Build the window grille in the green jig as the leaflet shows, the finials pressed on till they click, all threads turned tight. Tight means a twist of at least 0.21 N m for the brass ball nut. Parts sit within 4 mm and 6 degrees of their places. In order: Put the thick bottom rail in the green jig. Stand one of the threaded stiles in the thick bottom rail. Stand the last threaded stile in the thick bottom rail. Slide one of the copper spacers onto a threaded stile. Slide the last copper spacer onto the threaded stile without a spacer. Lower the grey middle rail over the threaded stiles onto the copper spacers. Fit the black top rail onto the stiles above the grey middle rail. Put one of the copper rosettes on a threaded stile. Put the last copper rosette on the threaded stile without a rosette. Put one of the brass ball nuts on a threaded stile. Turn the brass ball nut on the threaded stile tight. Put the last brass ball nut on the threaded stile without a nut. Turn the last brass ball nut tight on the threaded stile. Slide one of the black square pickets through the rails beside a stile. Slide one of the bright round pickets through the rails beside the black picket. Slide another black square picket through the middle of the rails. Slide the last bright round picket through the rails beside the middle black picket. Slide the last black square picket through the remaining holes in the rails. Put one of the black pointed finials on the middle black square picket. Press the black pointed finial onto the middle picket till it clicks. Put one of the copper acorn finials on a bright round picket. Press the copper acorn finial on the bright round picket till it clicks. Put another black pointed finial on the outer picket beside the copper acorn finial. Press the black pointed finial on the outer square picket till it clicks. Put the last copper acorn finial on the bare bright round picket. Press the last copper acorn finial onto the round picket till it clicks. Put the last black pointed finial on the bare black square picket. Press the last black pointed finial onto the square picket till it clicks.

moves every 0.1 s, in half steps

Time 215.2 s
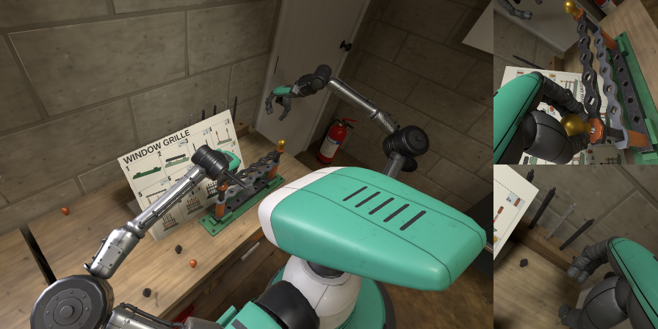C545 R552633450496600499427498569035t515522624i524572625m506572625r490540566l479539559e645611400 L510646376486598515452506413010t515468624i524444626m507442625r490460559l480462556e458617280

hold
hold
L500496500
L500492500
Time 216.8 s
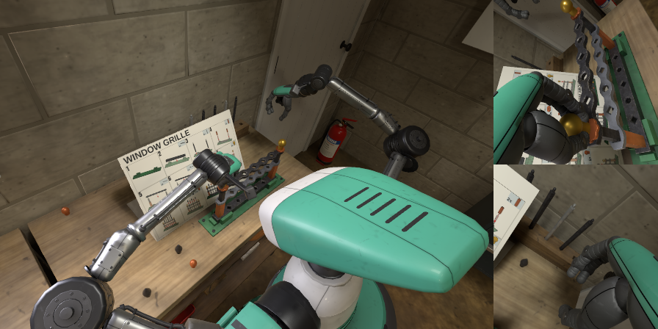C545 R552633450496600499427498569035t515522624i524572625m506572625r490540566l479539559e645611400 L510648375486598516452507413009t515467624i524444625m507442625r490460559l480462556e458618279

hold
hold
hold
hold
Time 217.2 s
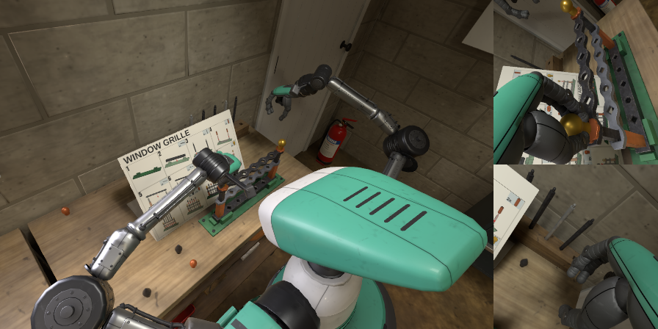C545 R552633450496600499427498569035t515522624i524572625m506572625r490540566l479539559e645611400 L510648375486598515452507413009t515467624i524444625m507442625r490460559l480462556e458618280

hold
Lt501492498i499505499m500504499l500501501
Lt500499500i500500501m500501500l500500501
L501498498t500501500i500499500m500499500l500499500
L500498500t500501499i500499499m500498499l500499500
L500496500t500502500i500498499m500498499
Lt500503500i500497500m500498500l501500500
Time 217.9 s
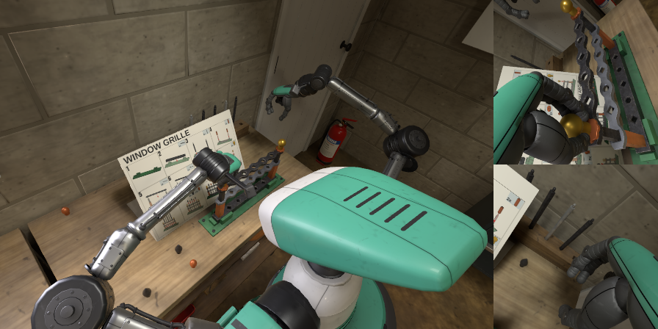C545 R552633450496600499427498569035t515522624i524572625m506572625r490540566l479539559e645611400 L510647375486598515452506413014t515470624i524442626m507439625r490460559l479462557e458618280

L500494500498500499500t500509501i500488500m500490500r500500502l501500501
L498494499495500497500t500509500i499487499m500487499
L498494499493500496500t500505500i499490499m500491499r500499504
L497494501491500492500m500498500r500499504l500499501
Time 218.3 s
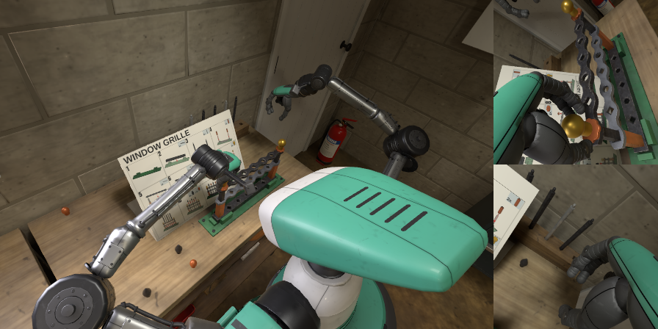C545 R552633450496600499427498569035t515522624i524572625m506572625r490540566l479539559e645611400 L510646375488598512452505412035t515478624i524429625m507427625r490460561l479462558e458618281

L496492502488500489500
L496490502486500488500r500500502
L496490502488502489500r500500502l500500501
L497492501489502491500l500500501
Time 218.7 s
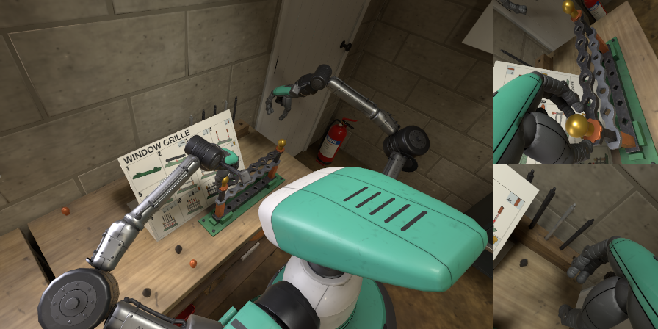C545 R552633450496600499427498569035t515522624i524572625m506572625r490540566l479539559e645611400 L510645375495600504452501412034t515478624i524428625m507429625r490459565l479461559e458618283

L497494501491500492500r500501501
L497496501494500494500
hold
L500498500
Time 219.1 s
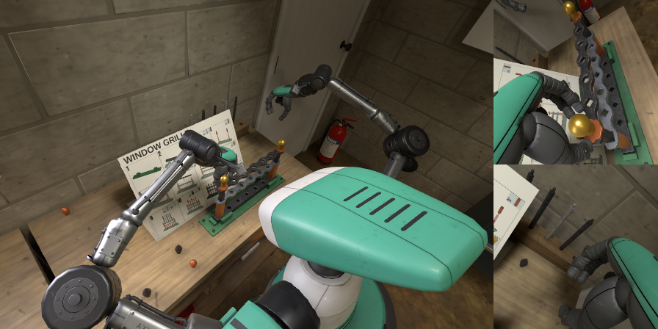C545 R552633450496600499427498569035t515522624i524572625m506572625r490540566l479539559e645611400 L509644375500600499452499413034t515478624i524428625m507429625r490460566l479461559e459619284

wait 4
L500500500
L500502500
hold
hold
hold
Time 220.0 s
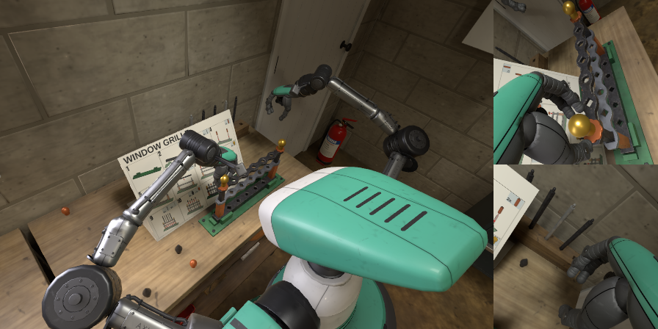C545 R552633450496600499427498569035t515522624i524572625m506572625r490540566l479539559e645611400 L509644375500600499451499413034t515478624i524428625m507429625r490460566l479461559e459619285

L500500500497458501500
L501500498497418501500t501496499i500501500m500502499e513444484
L504496498500400500500t500499500m500502500
L504496498502400501500t500498500i500500501
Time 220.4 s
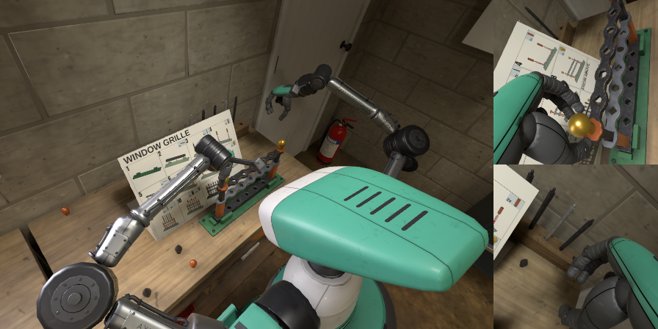C545 R552633450496600499427498569035t515522624i524572625m506572625r490540566l479539559e645611400 L509644375500600498496498400031t515476624i523429625m507430625r490460566l479461559e461610283

L502500501499398502500t501493499i500502500m500503499r500500498l500499499e540432529
L501500503499398502500t500500501i500501500m500501500r500500501l500499500
L501500503499398502500t500498500i500502500m500502500r500500501
L502498501499398502500t500494498i500504499m500504499r500499498l500500498
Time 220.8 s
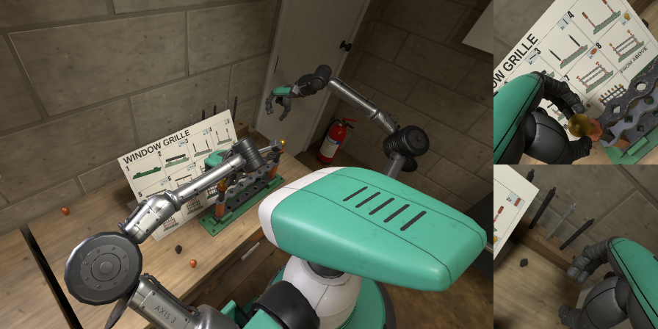C545 R552633450496600499427498569035t515522624i524572625m506572625r490540566l479539559e645611400 L509644375501600499564499423028t515474624i523430625m507432625r490460566l478460559e470598291

L503498499499398502500t500501500i500501500m500499500r499500500l500501500e570460568
L502498501499398502500t500503501r500500501e573464563
L502498501497398501500t501504502m500497501e585460557
L502500501497398501500t501502501e585468552
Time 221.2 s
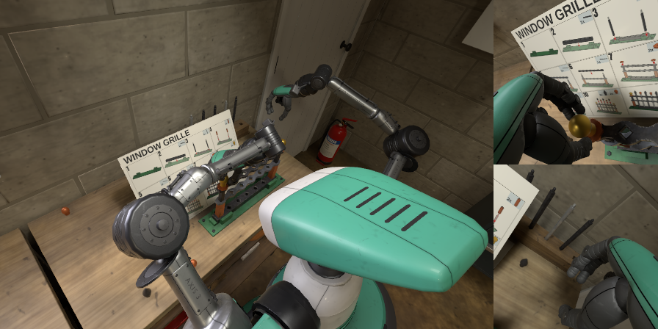C545 R552633450496600499427498569035t515522624i524572625m506572625r490540566l479539559e645611400 L509644376500600499599499485030t515476625i524431625m507431625r490460566l478461559e485590303

L502498501499398502500
L500500500499398502500
L497502501499400502500t500499499e565500543
L497502501499406502500e579484529
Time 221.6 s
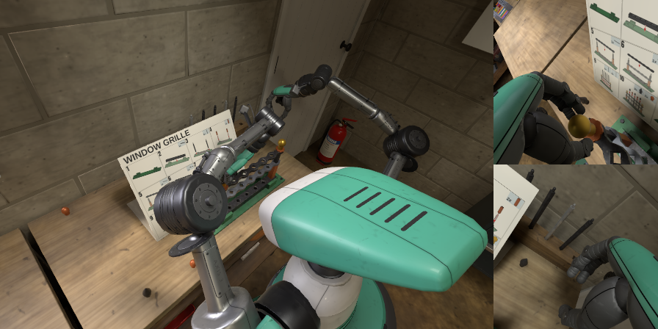C545 R552633450496600499427498569035t515522624i524572625m506572625r490540566l479539559e645611400 L509644376500600499583501556030t515476625i523431625m507430625r490460566l478461559e499589314

L502496501502440501500e558484514
L503496499500478500500
L498498499
hold
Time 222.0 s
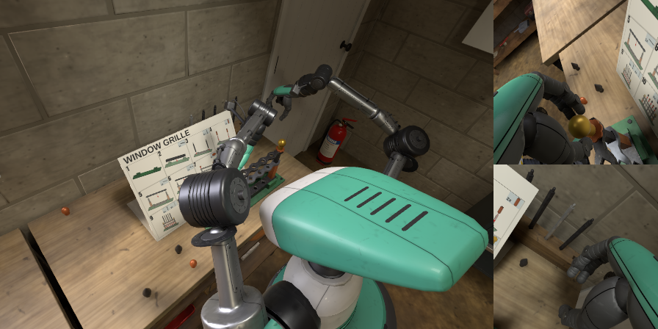C545 R552633450496600499427498569035t515522624i524572625m506572625r490540566l479539559e645611400 L510643376499600499565501576030t515475624i523431625m507430625r490460566l478461559e506587316

hold
hold
L504500498498544499500t500496500i500504500m500505500e466504487
L504502498499590497500e425516476
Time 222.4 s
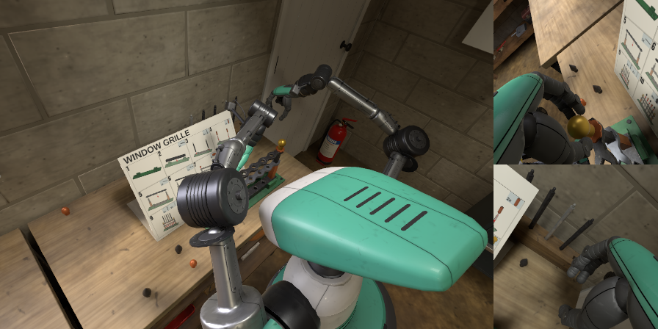C545 R552633450496600499427498569035t515522624i524572625m506572625r490540566l479539559e645611400 L510644376500600498573502568028t515475624i524432625m507431626r490460566l478461559e504588315

L504498498502610497500i500504500
L501496498503610499500t500497500i500501500m500502499r500500499e442484442
L501496498502610501500t501488496i499505498m499506497r500500497l501499498
L504498498501610498500t502478493i499509497m499510496
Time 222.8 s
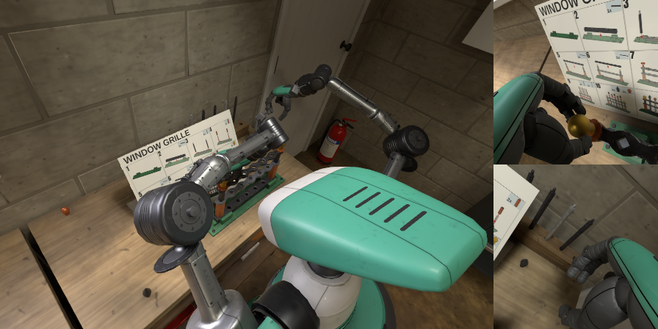C545 R552633450496600499427498569035t515522624i524572625m506572625r490540566l479539559e645611400 L510644376500600499600500495022t516472624i524434625m506435625r490460565l478461559e489587305

L501498498501610498500t501477492i499511497m499511496r500500497l501499497
L499496497501610498500i499512496m500512495r500500497
L499496497501612498500t500479492i498513496m500513495l500500498
L499496497501612498500r500500497l500500498e429554433
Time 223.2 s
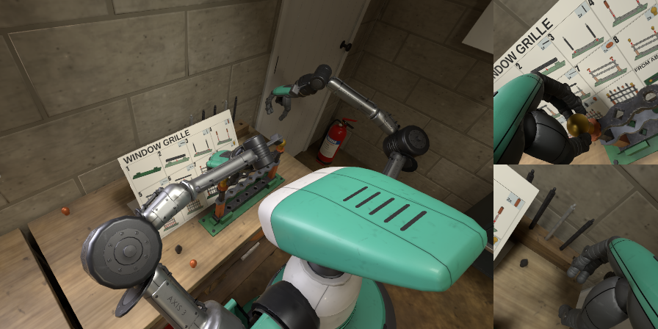C545 R552633450496600499427498569035t515522624i524572625m506572625r490540566l479539559e645611400 L510644375500600498566499425019t517470624i524435625m506435625r491460562l479460556e473594291

L500496500501610498500t500479493i498511497m500511496l500500498
L500496500501610498500t500481493i498510497m500510496r500500497l500499498
L498496499501610498500t500482494i499509497l500499498e459570475
L497496501501610498500t500485495i499508498m500508497r499499498l500499498
